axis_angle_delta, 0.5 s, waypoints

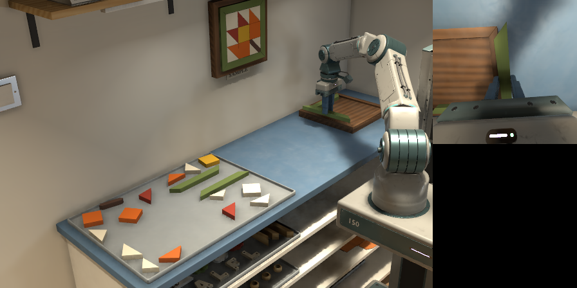R -340 -535 75, 1 1 -100, 100 5 1, 25. Base. Camera 1295 625 918, -60 -67 -44, -73 69 -5

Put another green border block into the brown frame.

position: -4.7 -0.3 -0.2; rotation: 0.02 0.26 -0.96 2.2; gripper: 2.1
base: 0.0 0.0 0.0
